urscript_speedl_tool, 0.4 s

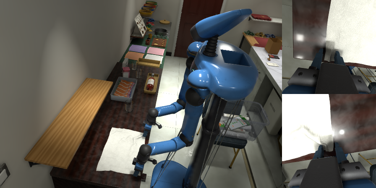R 124 1227 1217, -18 98 3, 19 0 98, 40. L 59 1226 861, -19 98 3, 18 0 98, 40. Base. Camera 1247, 4 57 82, 100 -7 0

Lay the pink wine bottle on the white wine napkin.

speedl(in_tool([0.009, 0.026, -0.027, 0.01, 0.05, -0.02]), a=5) # right
rq_move(147) # right
speedl(in_tool([0.009, -0.024, -0.024, 0.00, 0.00, 0.00]), a=5) # left
rq_move(147) # left
set_base([0.000, 0.000, 0.000])
